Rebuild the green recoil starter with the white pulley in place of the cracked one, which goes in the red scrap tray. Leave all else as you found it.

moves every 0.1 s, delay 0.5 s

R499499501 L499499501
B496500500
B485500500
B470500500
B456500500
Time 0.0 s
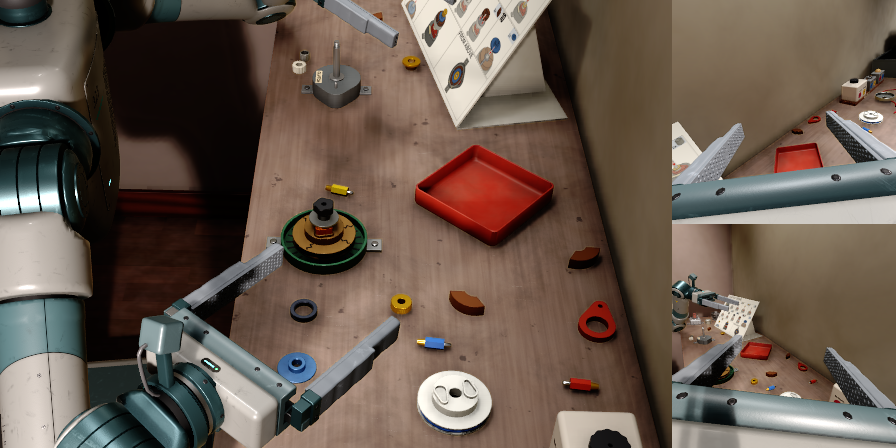C541 R498662414564508576576506435128e428736378 L532672556574521436434506425128e469716659

B445500500
B439500500
B437500500
B440500500
B447500500
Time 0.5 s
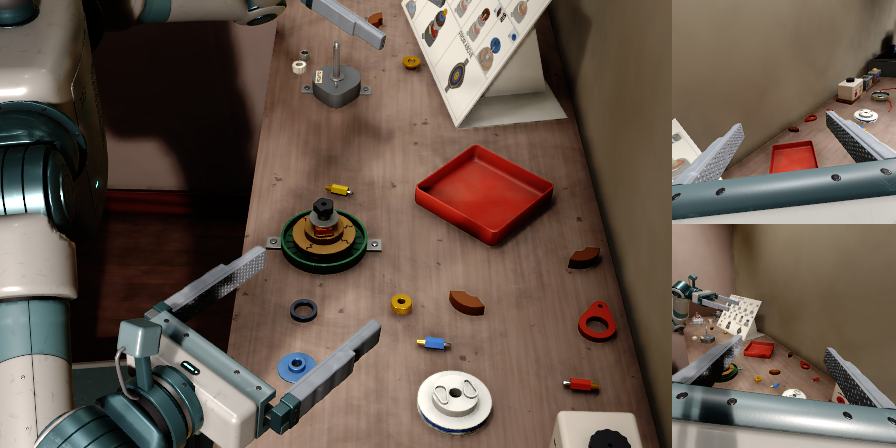C541 R488663414564508576576506435128e418736377 L522672555574521436434505425128e459715658

B458500500
B471500500
B486500500
hold
hold
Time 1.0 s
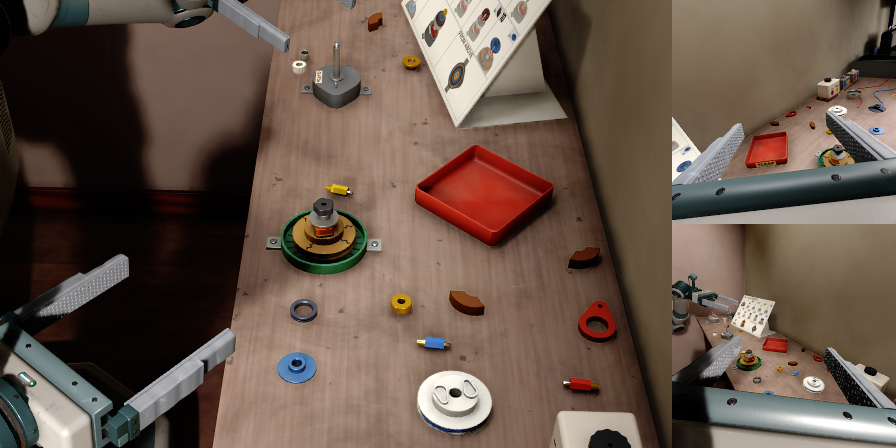C541 R456662411564508576576505435128e387736374 L490671552574521436434506425128e428716655

L500500501
hold
hold
hold
hold
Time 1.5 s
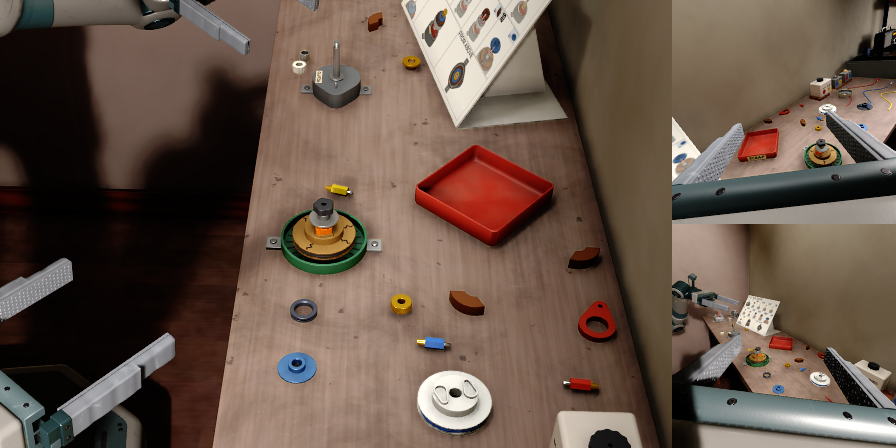C541 R450663410564508576576506435128e379736373 L483672551574521436434506425128e420716654

hold
hold
hold
R501503508499499501460 L500504495504501503460
R505507517497499501460 L503510489509503507460
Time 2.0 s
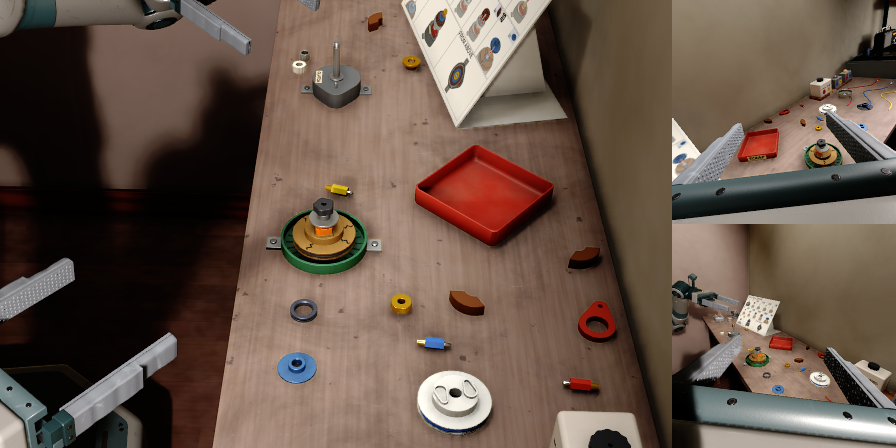C541 R449662410564508576576506435128e379736373 L483671551574521436434506425128e420716654

R510514530494498503460 L506516482513504511460
R514520541492497504460 L507519478516505513460
R517525551491496505461 L507521476518505514500
R519528557490495505500 L506521476518505514500
R520529560489495506500 L506521477518505515500
R521530562489495506500 L506520478518505515500
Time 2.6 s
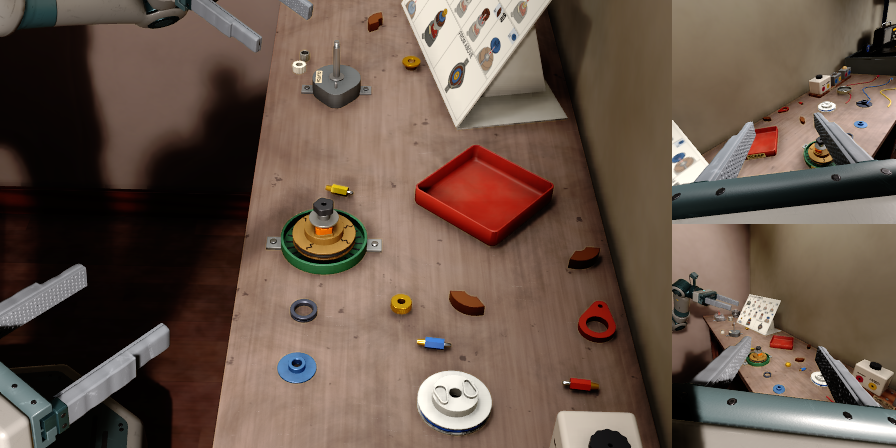C541 R451664413564510576576505436088e380736373 L484674549572527436432507427088e424712652

R521530562489495506500 L506520478518506515500
R521531562489495506500 L505520478519506514500
R520530561489496505500 L505519478518506514500
R520529560489496505500 L505518479518505514500
R518527554490496505500 L504516482516504513500
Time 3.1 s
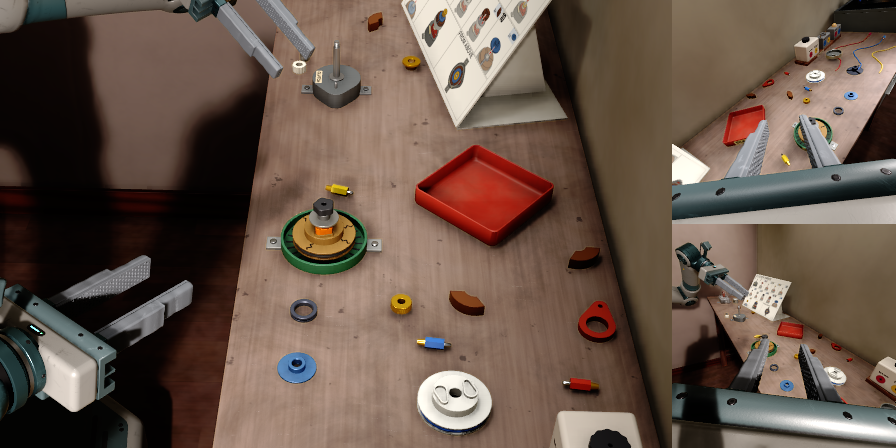C541 R459675433558525578580503440046e382731371 L487682539560555442426510434048e439698641

R515524548491496505500 L503514484514504511500
R514522542492497504500e542477505 L503513486513504510500e514475472
R514521542492497504500e553497518 L503514484514504511500e514468471
R515521544492497504500 L504515482516505512500
R514518540493497504500 L505517480517505513500e513458462
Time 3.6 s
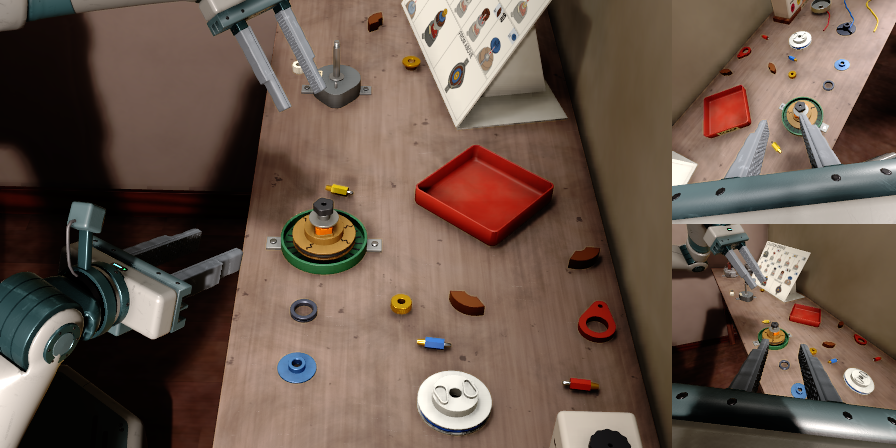C541 R468687458550542576583501445046e390715364 L490691530542579455419510442048e450687626

R511514533494498503500 L505517480517505514500e512457457
R506508521 L505516480518505514500e510456452
L504515481517505514500e509461446
L504513482516505513500e506468447
L504511485514504511500e503471451
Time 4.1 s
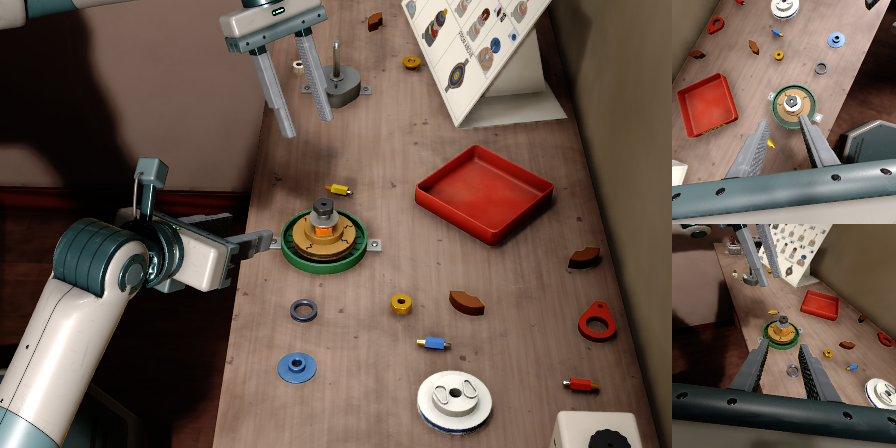C541 R475697475543553573586500449046e410711370 L492697523525592471414508450048e456675612

L503507490510503507500e501480464
hold
hold
hold
hold
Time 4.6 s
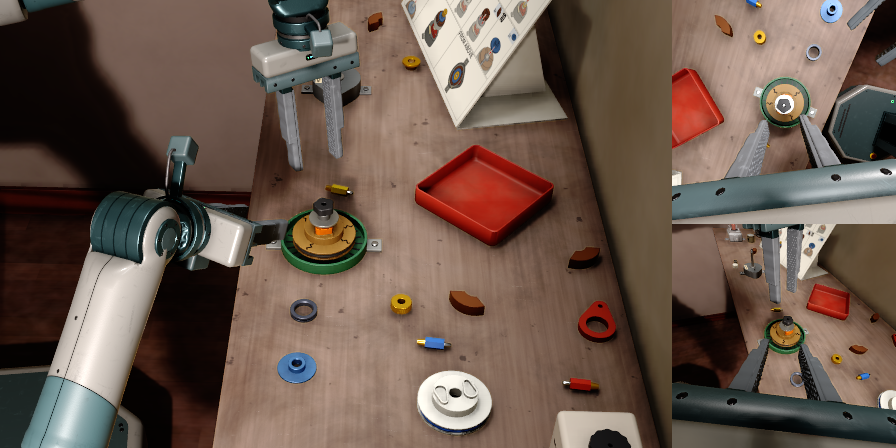C541 R477700482541557571587500450046e417712375 L494703515506599491410502457048e459661597

hold
hold
hold
R498498501 L498499501
hold
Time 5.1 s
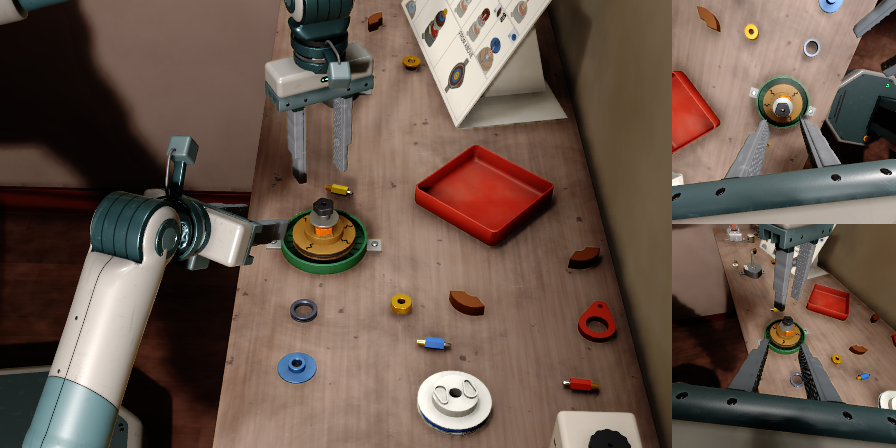C541 R477700482541557571587500450046e418712375 L495705513500600500409500459048e459656588

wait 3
Re497489494
Re493478488
Re489468482
Re488466482 L498498501
Re489466484
Re489468485
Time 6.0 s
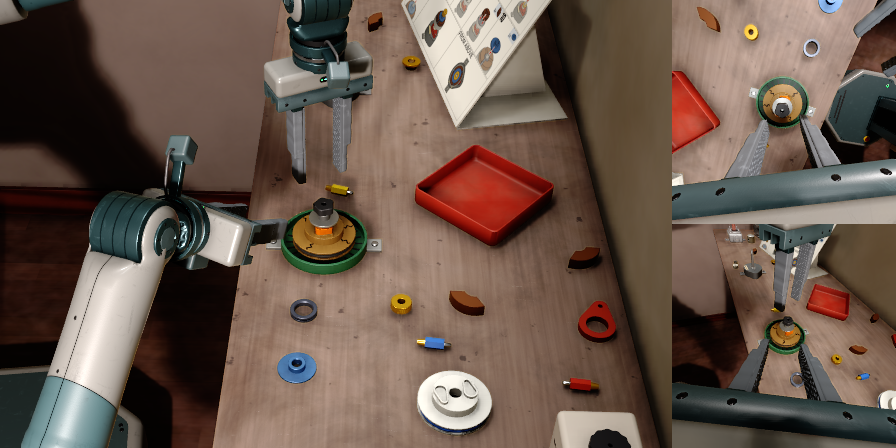C541 R477700482541557571587500450046e417712375 L495705513500600500409500459048e459656588

Re491471489
hold
L499499501
hold
hold
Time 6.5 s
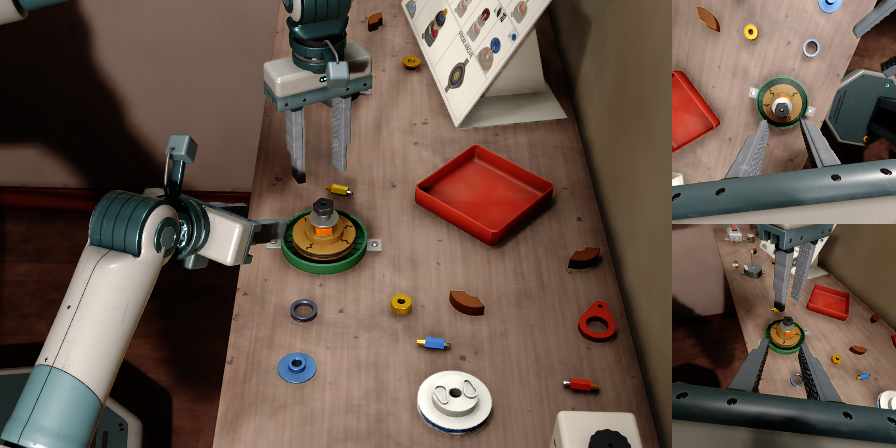C541 R477700482541557571587500450046e414701369 L495705513500600500409500459048e459656588

L499499501500523500496
L499499501500546500500
L499499501500565500500
L499499501500571500500
L499499501500573500500
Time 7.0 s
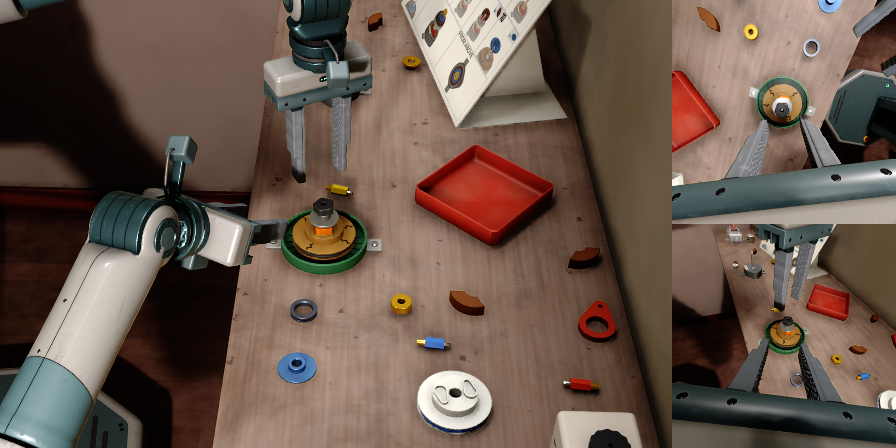C541 R477700482541557571587500450046e411694366 L495705513500600500409500459048e459655588

L499499501500574500500e499496499
L498499501500574500500
L499499501500574500500
L498499501500574500500
L499499501500574500500
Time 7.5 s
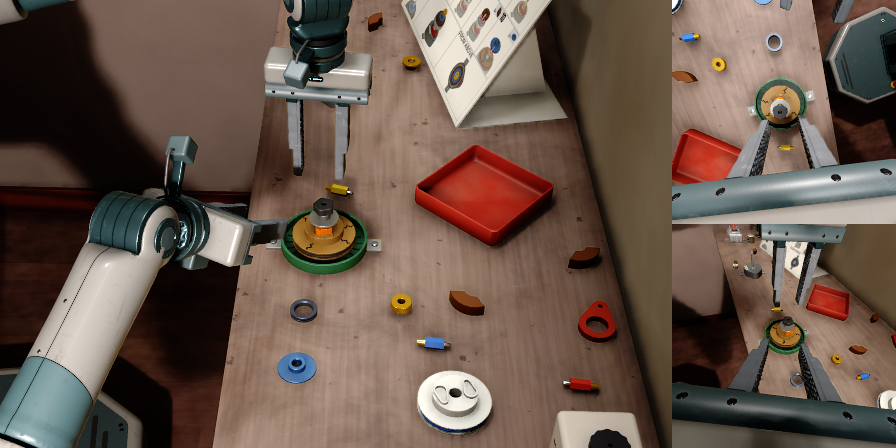C541 R477700482541557571587500450046e411694366 L495705513500600500406500535044e459657588

L499499501500574500500
L499500501500572500500
L500505499500559500500e500500497
L501511498500544500500e499496498
L502518497500532500500e500500497
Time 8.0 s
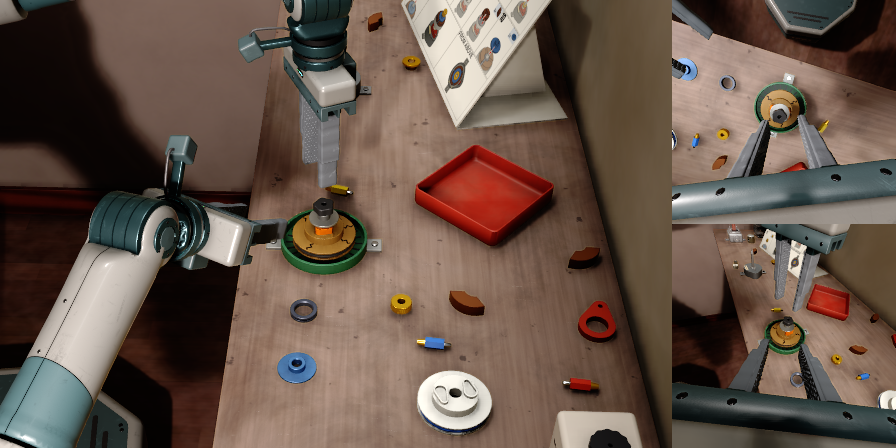C541 R477700482541557571587500450046e411694366 L495705513500600500482500598044e459657588

L503523497500527500500e501507497
L502525497500525500500
L502524498499524500500
L500521499500524499500
L499518500500523499500
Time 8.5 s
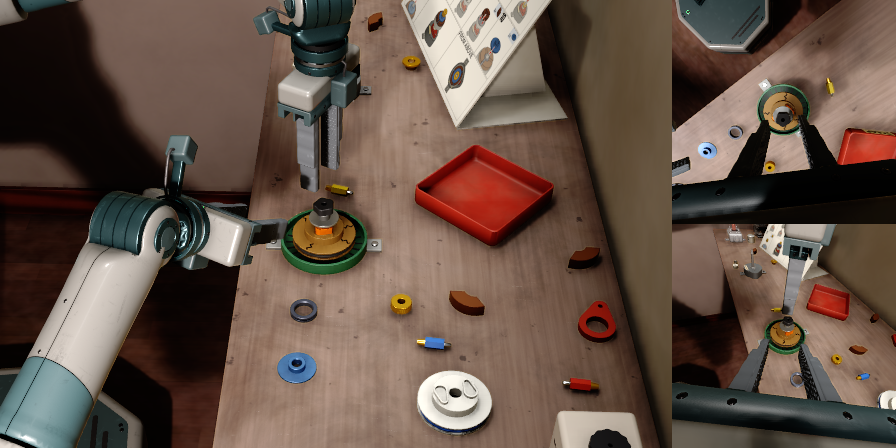C541 R477700482541557571587500450046e411694366 L495708512500600500557500582044e459657587

L499513501500517499500
L499509501
hold
hold
L499500501
